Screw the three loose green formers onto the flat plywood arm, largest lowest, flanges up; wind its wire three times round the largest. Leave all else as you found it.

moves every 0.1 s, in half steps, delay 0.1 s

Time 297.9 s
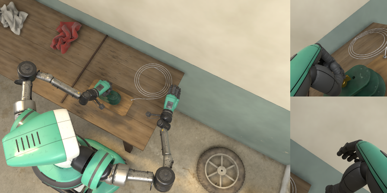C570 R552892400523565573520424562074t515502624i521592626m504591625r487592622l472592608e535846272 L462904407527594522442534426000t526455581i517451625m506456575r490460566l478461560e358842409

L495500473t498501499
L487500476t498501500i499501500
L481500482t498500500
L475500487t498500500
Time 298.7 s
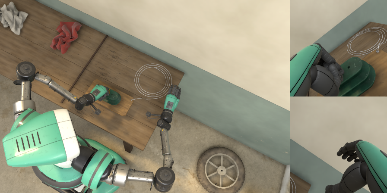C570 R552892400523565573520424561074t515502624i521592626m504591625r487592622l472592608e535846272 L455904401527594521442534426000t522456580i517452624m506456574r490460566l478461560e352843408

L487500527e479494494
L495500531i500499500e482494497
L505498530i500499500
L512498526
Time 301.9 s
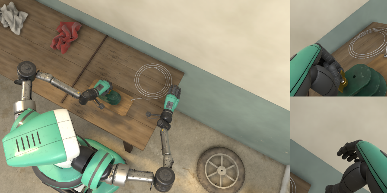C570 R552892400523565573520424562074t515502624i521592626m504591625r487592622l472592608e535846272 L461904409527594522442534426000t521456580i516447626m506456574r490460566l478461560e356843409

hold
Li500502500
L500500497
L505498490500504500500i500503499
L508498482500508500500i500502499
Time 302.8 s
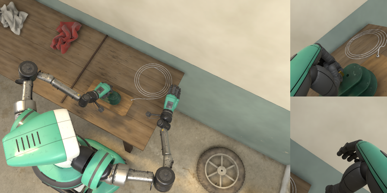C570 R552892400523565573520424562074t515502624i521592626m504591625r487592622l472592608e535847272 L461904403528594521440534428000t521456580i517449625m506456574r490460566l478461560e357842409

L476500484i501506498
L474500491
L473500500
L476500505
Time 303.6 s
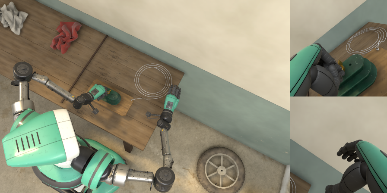C570 R552892400523565573520424561074t515502624i521592626m504591625r487592622l472592608e535846272 L454904402528594521440534428000t521456580i518456623m506456574r490460566l478461560e351843408

Li500499500
L497500505i499497501
L495500510i499498501
L495500512
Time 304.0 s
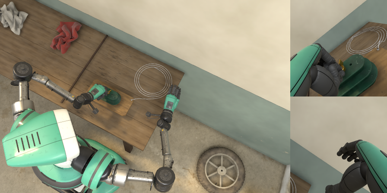C570 R552892400523565573520424561074t515502624i521592626m504591625r487592622l472592608e535846272 L454904402528594521440534428000t521456580i518456623m506456574r490460566l478461560e350843408

L495498512i499497501
L496498514i499495502
L496498514
L498498513
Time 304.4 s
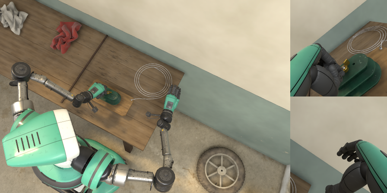C570 R552892400523565573520424561074t515502624i521592626m504591625r487592622l472592608e535846272 L453904405528594520440534428000t521456580i518455624m506456574r490460566l478461560e348843407

L501500513i499495502
L503500513i499494502
L505500512
L506500513
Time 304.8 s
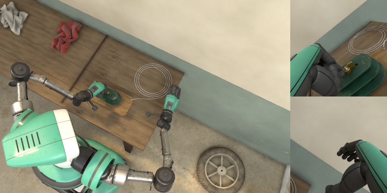C570 R552892400523565573520424561074t515502624i521592626m504591625r487592622l472592608e535846272 L453904407528594521440534428000t521456580i518456623m506456574r490460566l478461560e347842407

L508498512i498492502
L509498511i498491503e507492502
L512500508
L512500505i498493502
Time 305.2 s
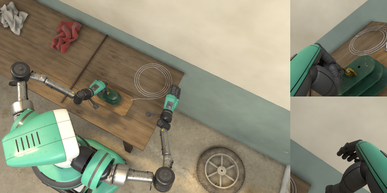C570 R552892400523565573520424562074t515502624i521592626m504591625r487592622l472592608e535846273 L455904409528594521440534428000t521456580i517451625m506456574r490460566l478461560e349842408

L511500504i499495501
L510498502i499497501
L510500502i499496501
L511500501i500502500
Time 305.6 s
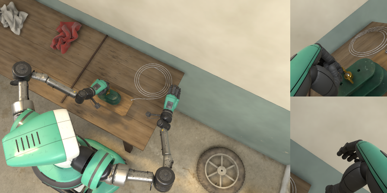C570 R552892400523565573520424562074t515502624i521592626m504591625r487592622l472592608e535846273 L457904410528594521440534428000t521456580i516447626m506456574r490460566l478461560e350842408

L511500498i500501500
L511500498
L510500496i500501500
L509500495
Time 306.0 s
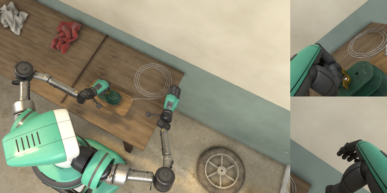C570 R552892400523565573520424562074t515502624i521592626m504591625r487592622l472592608e535846272 L459904409528594521440534428000t521456580i517449626m506456574r490460566l478461560e353842408

L509498495i500501499
L509498492
L508498491i500499500
L506500489i500502500
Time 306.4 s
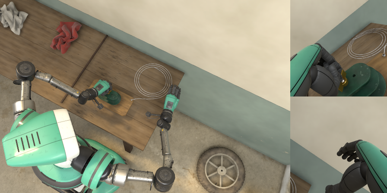C570 R552892400523565573520424562074t515502624i521592626m504591625r487592622l472592608e535846272 L461904408528594521440534428000t521456580i517449625m506456574r490460566l478461560e355842409

L505500490i500503499
L504500489
L501500489i501505498
L499498487i501505498
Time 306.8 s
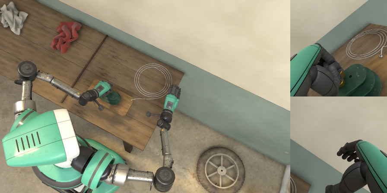C570 R552892400523565573520424562074t515502624i521592626m504591625r487592622l472592608e535846272 L462904406528594521440534428000t521456580i517450625m506456574r490460566l478461560e356843409

L499498487
L498500489i501506498e506494500
L496500490i501507498
L495498488i501507497
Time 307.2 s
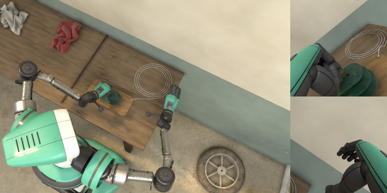C570 R552892400523565573520424561074t515502624i521592626m504591625r487592622l472592608e535846273 L461904404528594521440534428000t521456580i517452624m506456574r490460566l478461560e357842409

L494498490i501508497
L492500491i501508497
L491500492i501507497
L491500492i501505497
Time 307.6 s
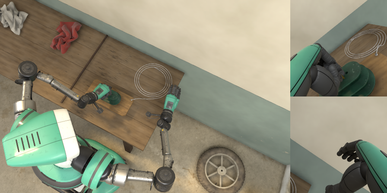C570 R552892400523565573520424562074t515502624i521592626m504591625r487592622l472592608e535846273 L460904402528594521440534428000t521456580i518457623m506456574r490460566l478461560e357842409

L489498494
L488498495i501503499
L487498498
L489500499
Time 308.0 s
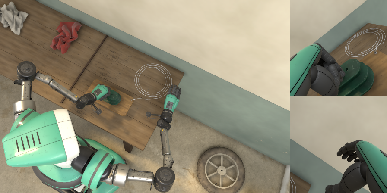C570 R552892400523565573520424562074t515502624i521592626m504591625r487592622l472592608e535846273 L458904401528594521440534428000t521456580i519458622m506456574r490460566l478461560e355842409

L489500499i500503498
L489500502i499502499
L489500502i499502499
L488500505
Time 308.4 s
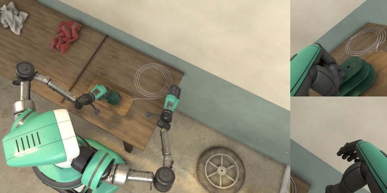C570 R552892400523565573520424562074t515502624i521592626m504591625r487592622l472592608e535846273 L456904401528594521440534428000t521456580i518458622m506456574r490460566l478461560e352843408

L490500506i500501499
Li500500499
hold
Li499498501
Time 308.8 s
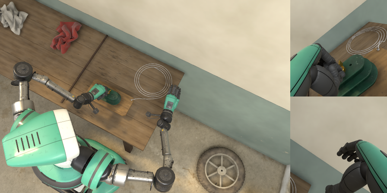C570 R552892400523565573520424561074t515502624i521592626m504591625r487592622l472592608e535846273 L455904402528594521440534428000t521456580i519459621m506456574r490460566l478461560e351843408

Li499499501
L498498501
L497498503
L494498505
L494500508
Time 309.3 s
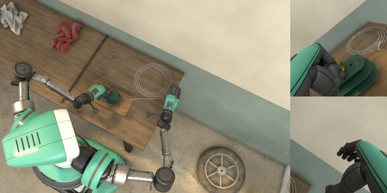C570 R552892400523565573520424561074t515502624i521592626m504591625r487592622l472592608e535846273 L454904402528594521440534428000t521456580i518459622m506456574r490460566l478461560e350843408

L495500510
L494500511
L495500512
L498498513i499498501
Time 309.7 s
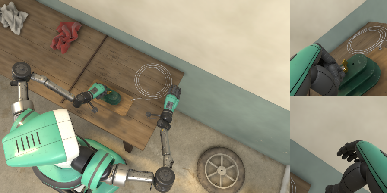C570 R552892400523565573520424561074t515502624i521592626m504591625r487592622l472592608e535846273 L453904404528594521440534428000t521456580i519460621m506456574r490460566l478461560e348843407

L501498513
L502498511i499497501e500492500
L504500510
L505500509i499496502
